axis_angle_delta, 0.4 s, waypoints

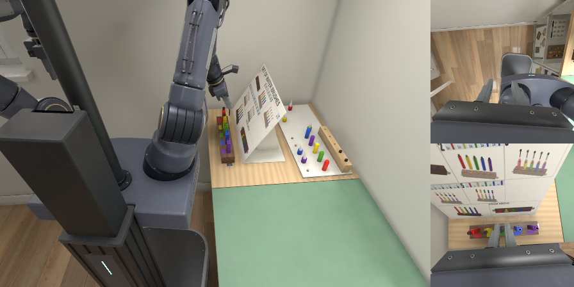R 422 -323 206, 7 -41 -91, -99 -17 0, 10. L 236 236 422, 0 0 -100, 0 -100 0, 40. Base. Camera -495 -352 806, 74 8 -67, 9 -100 -2

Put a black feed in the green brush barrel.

right position: 0.0 1.5 -3.2; rotation: 0.92 -0.22 -0.33 0.4; gripper: 0.0
left position: 0.0 0.0 0.0
base: 0.0 0.0 0.0
